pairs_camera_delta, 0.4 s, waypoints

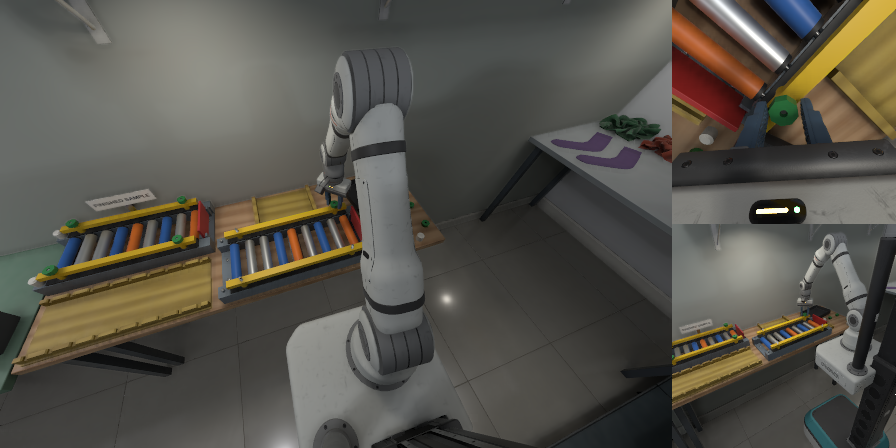R -6 -78 867, 1 61 79, -91 -33 26, 36. Base. Camera 740, 0 -61 -79

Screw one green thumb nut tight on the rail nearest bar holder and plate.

position x=+0 y=+0 z=+0 rotation rx=-0.1 ry=-3.6 rz=-4.7 grip=-17 | base forward=+1 left=+0 turn_left=+0.0
